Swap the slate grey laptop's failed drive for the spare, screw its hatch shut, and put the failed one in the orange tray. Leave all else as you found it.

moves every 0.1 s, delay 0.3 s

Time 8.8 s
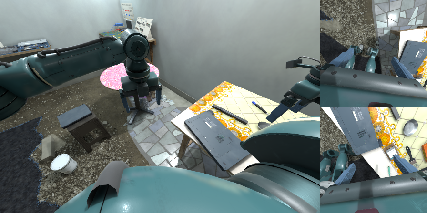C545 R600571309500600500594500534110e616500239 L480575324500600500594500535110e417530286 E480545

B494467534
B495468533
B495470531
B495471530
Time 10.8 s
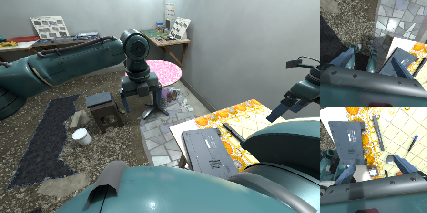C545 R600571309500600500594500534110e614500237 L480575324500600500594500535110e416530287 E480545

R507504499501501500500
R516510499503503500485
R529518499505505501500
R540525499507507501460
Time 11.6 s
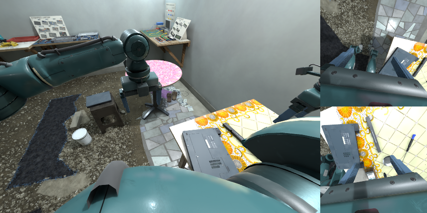C545 R613579309499600508597499526082e615504232 L480575324500600500594500535110e416530287 E480545

R553533497509510500500
R553532497509509501500
R553533498509509501500
R552532498509510501500
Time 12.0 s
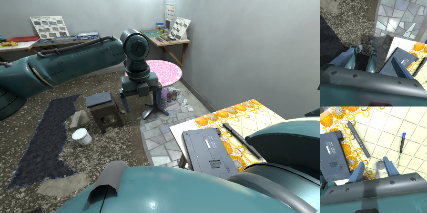C545 R632591308499598519599498514051e617510229 L480575324500600500594500534110e416530287 E480545

R551533498509510500500
R548532498508509500500
R537531499506507500500
R526528500505505500500
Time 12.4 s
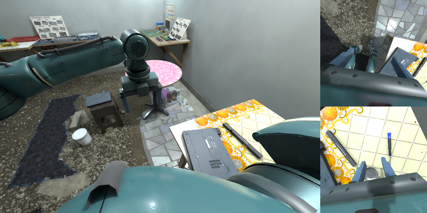C545 R656607307501594533600499499044e621526230 L480575324500600500594500534110e416530287 E480545

R514522500
R506514500
R501507501
hold
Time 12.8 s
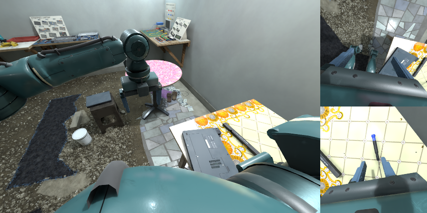C545 R671619306504591540599500490044e623537233 L480575324500600500594500534110e416530287 E480545

hold
hold
hold
R500506499
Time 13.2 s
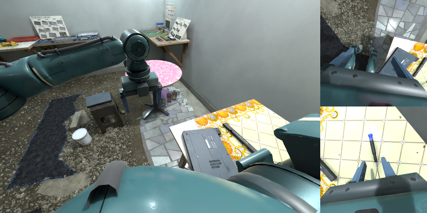C545 R671622306504591540599500490044e624538234 L480575324500600500594500535110e416530287 E480545

R500513499
R500521499500501501500
R500524500
R500525501
R500522502
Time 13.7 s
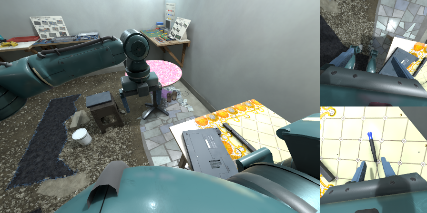C545 R671627306504591540599500489044e624541235 L480575324500600500594500534110e416530287 E480545

R500517502
R500512501
R500506501
hold
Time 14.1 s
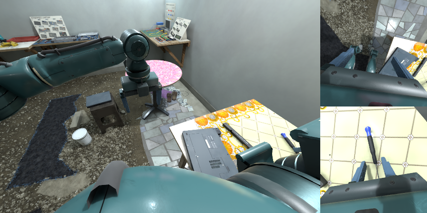C545 R671635307504591541599501489044e624546238 L480575324500600500594500534110e416530287 E480545

R500500500
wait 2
R500502500
R500505500
R500506500
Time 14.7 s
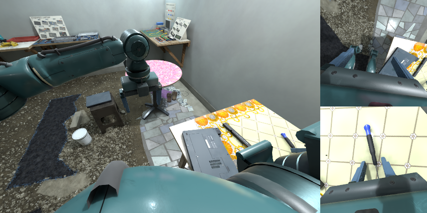C545 R671638307504591540599500489044e624548239 L480575324500600500594500535110e416530287 E480545

R500506500
R500506500
R500506500
R500506500
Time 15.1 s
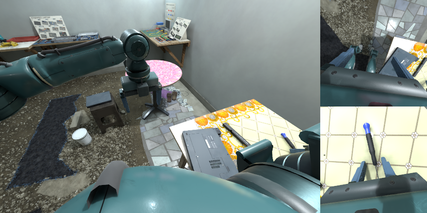C545 R671639307504591540599500489044e624549239 L480575324500600500594500535110e416530287 E480545

R500500500
hold
hold
hold
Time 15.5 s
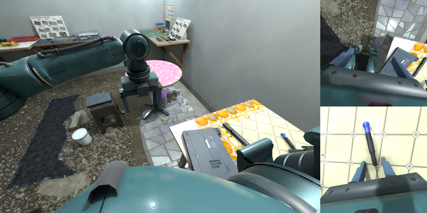C545 R671641307504591540599500489044e624551240 L480575324500600500594500534110e416530287 E480545

hold
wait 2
R500499500500500500460
R500499500500500500460
R500500500500500500460
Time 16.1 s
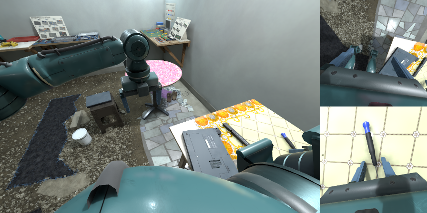C545 R671640307504591540599500489044e624550240 L480575324500600500594500535110e416530287 E480545

hold
hold
hold
hold
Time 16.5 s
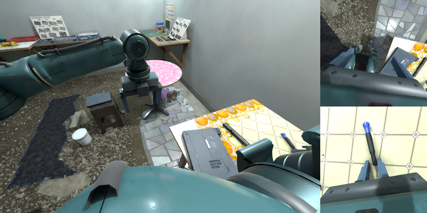C545 R671640307504591540599500489018e624550240 L480575324500600500594500534110e416530287 E480545

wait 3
R500493500
R500485500
R498475500500499500500
R494468501501498501500
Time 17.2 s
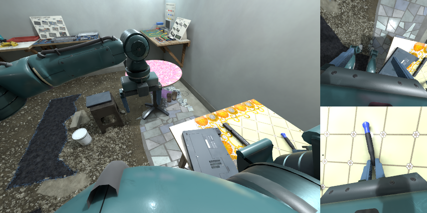C545 R671640307504591540599500489011e624550239 L480575324500600500594500534110e416530287 E480545

R482469502502495502500 L498500499501500498500
R468474504503491504500 L496500498502500494460
R453481507504486505500 L492500496505500487460
R442486509505482507500 L488500493507500480460
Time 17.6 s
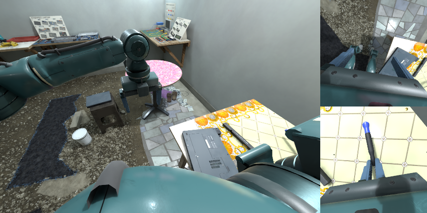C545 R669629307503591541600501491011e624544236 L480575324500600500594500534110e416530287 E480545

R436490509506481507500 L483500490510500473460
R435491509506481508500 L481499489511500468462
R435491508506481508500 L481498489511500469500
R435491508506480508500 L482497490510500472500
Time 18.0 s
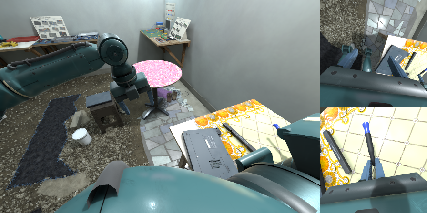C545 R649622310487588545599509512011e622540228 L477575322522597508591477534083e404535282 E480545

R436491508506480507500 L487497493508500479500
R435490507506480508500 L491499495505500486500
R435490507506481508500 L496499498503501493500
R436491507506481508500 Le496498495
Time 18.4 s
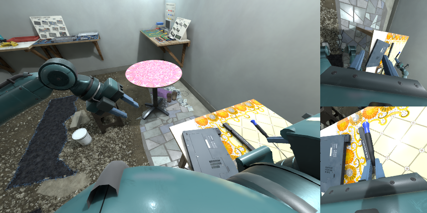C545 R619618314463581545589517543011e620542223 L468574317562575523571434526050e379553258 E480545

R436491507506481507500 L500500500
R437490507505481507500
R436490506505481507500
R437490506505481508500
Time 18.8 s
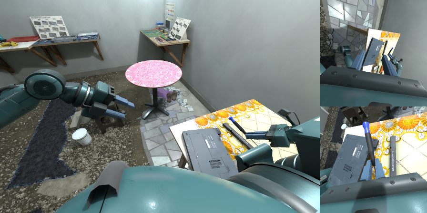C545 R591613316443572539572521567011e620546225 L467574317566571525567429524050e377554254 E480545

R436490506506481508500
R436489506506481508500
R438490505506481507500
R438489506506481507500e505498553
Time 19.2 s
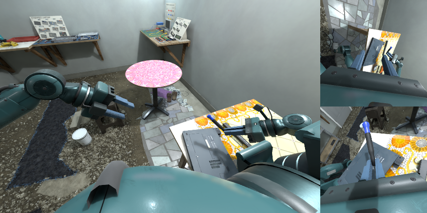C545 R565609319427563526548521585011e623549236 L467574316566571524567429524050e377554254 E480545

R438489506506481507500e502485566
R438489505506481508500e495474578
R438490505506481508500e485473581
R438490505506481508500e474478580
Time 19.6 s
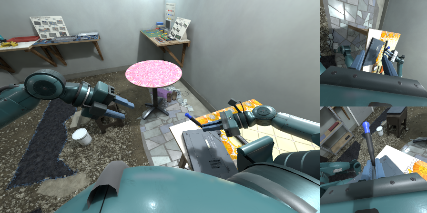C545 R538605321416553509521517596011e625548259 L467574316566571524567429524050e377554255 E480545

R438489506506481507500e468490572 Le500500500
R438490505506482507500e463505561
R438490504505482508500e461515554
R443490504505483508500e462520544
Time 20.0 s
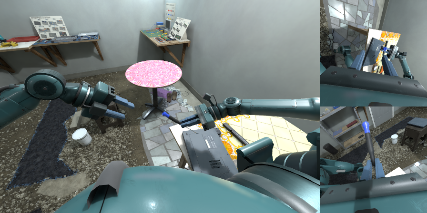C545 R517601322412546491495511599011e619540284 L467574316566571524567429524050e377554254 E480545

R460492504504488506500e471519528
R474495502502492503500e481515516
R488498502501497501500
hold
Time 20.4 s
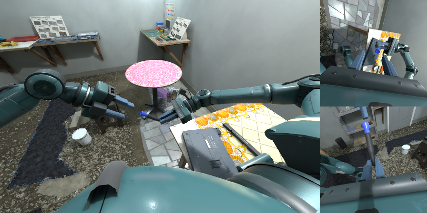C545 R492597323412538470468501595011e601546309 L467574316566571524567429524050e377554254 E480545

hold
hold
R500500500
hold
B501501494
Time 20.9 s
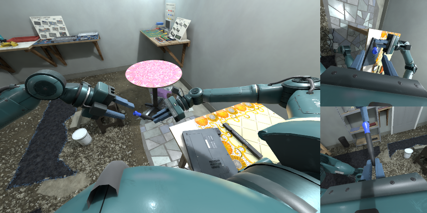C545 R488597324413537468466500594011e599548311 L467574316566571524567429524050e377554254 E480545

B502504484
B503507471
B504509460
B505511450
B506514440
